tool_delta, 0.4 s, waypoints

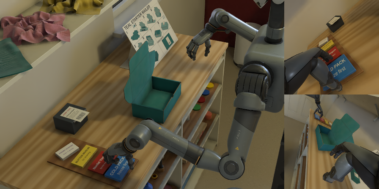R 243 1088 1775, -8 100 -3, -89 -8 -45, 63, tips 17 7 124, 27 86 125, 6 87 124, -16 87 121. L -150 1203 1147, -1 100 0, 90 0 -44, 85, tips 17 4 124, 28 -96 126, 6 -98 125, -13 -40 67. Base. Camera 1248, -3 60 80, 100 5 0

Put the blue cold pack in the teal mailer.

R500500500500500500501t500500500i500500500m500500500r500500500 L500500520500500500501t500500500i500496498r500500501 B500500500
